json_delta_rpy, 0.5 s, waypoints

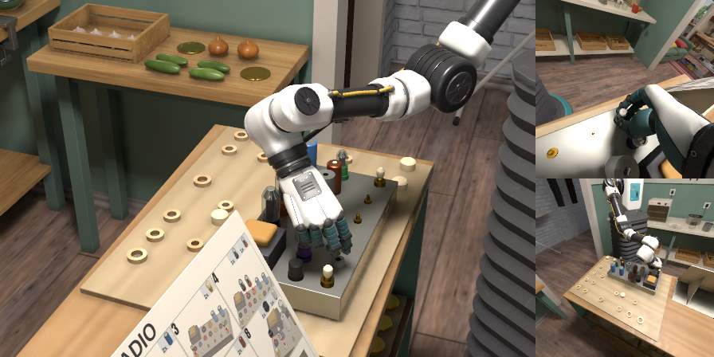R 514 -124 97, -26 8 -96, 25 97 1, 0, tips 15 39 123, 27 60 127, 5 47 121, -10 43 56, -22 42 51. Base. Camera 1200 669 882, -48 -69 -53, -82 57 0

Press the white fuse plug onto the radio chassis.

{"arm": {"position": {"x": -0.1, "y": -0.7, "z": -4.8}, "rotation": {"roll": 1.8, "pitch": 5.3, "yaw": 2.1}, "thumb": {"thumb_x": 0.9, "thumb_y": 8.0, "thumb_z": -3.0}, "index": {"index_x": -3.5, "index_y": -11.0, "index_z": -3.4}, "middle": {"middle_x": 0.2, "middle_y": 3.2, "middle_z": 2.1}, "ring": {"ring_x": -0.4, "ring_y": -0.4, "ring_z": -0.1}, "little": {"little_x": 0.4, "little_y": 0.0, "little_z": 0.0}}}
